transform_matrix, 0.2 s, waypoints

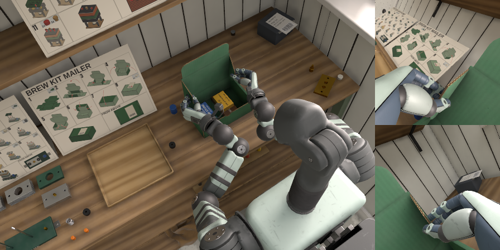R 584 -190 1011, 92 38 -12, 38 -92 0, 7, tips 14 29 105, 19 47 106, 3 49 107, -10 44 102. L 597 1 1006, 88 -45 -14, -46 -89 -2, 4, tips 13 -32 105, 18 -48 107, 3 -48 105, -11 -45 102. Base. Camera -81 284 2030, 49 -18 -85, -53 -84 -13
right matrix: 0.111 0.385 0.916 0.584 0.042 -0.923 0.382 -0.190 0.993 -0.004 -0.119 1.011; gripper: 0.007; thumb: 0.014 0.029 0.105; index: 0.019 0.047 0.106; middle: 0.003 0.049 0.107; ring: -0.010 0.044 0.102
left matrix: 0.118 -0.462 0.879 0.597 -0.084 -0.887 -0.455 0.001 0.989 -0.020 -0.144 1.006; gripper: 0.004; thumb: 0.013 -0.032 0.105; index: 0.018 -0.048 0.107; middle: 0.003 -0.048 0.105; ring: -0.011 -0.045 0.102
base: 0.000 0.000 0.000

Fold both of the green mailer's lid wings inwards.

right matrix: 0.116 0.400 0.909 0.585 0.048 -0.916 0.397 -0.186 0.992 -0.002 -0.126 1.009; gripper: 0.000; thumb: 0.013 0.040 0.102; index: 0.018 0.040 0.104; middle: 0.003 0.041 0.103; ring: -0.011 0.045 0.102
left matrix: 0.125 -0.399 0.908 0.597 -0.076 -0.917 -0.392 -0.007 0.989 -0.020 -0.145 1.006; gripper: 0.000; thumb: 0.012 -0.038 0.103; index: 0.017 -0.040 0.104; middle: 0.003 -0.044 0.105; ring: -0.010 -0.045 0.102
